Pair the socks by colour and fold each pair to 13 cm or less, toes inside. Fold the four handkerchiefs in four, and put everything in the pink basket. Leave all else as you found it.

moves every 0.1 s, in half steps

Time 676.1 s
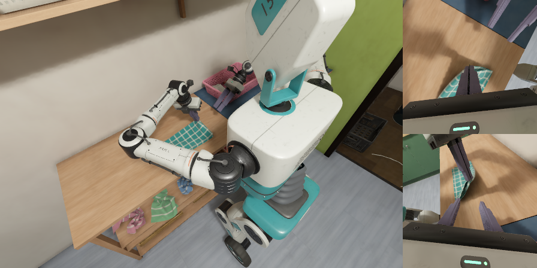C549 R506665441435562456471534590055e623605464 L479669427521595525595487470002e436609341

hold
hold
hold
hold
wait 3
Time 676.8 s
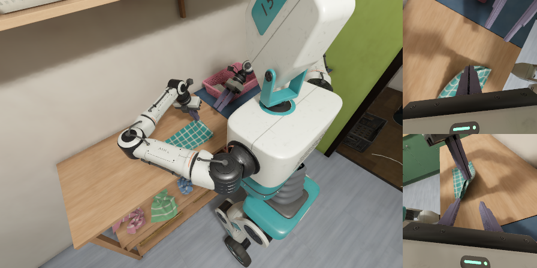C549 R506665441435562456471534590055e623605464 L479668427522594525594486469002e435609341

R487508483494500500497
R472514466490500497500
R466516462488500497500
R468516466486502497500
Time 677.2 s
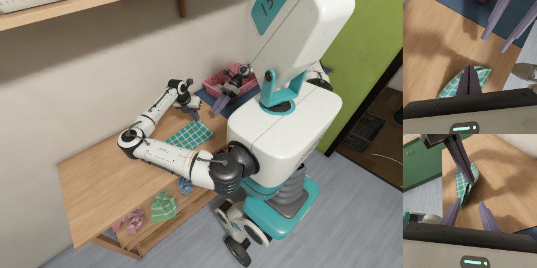C549 R500668435436559451472541587052e617606465 L479668427522594525594486469002e435609341

R472518468486502499494
R472518468488500499492
R474518471488500497500
R473518473488500497500
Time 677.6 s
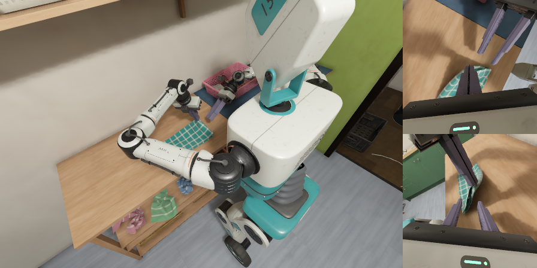C549 R494672428437555446473550582044e609610467 L479668427522594525594487469002e435609341

R475518477492500500500
R475518479e468502504
R475518479e468500502
R477518481
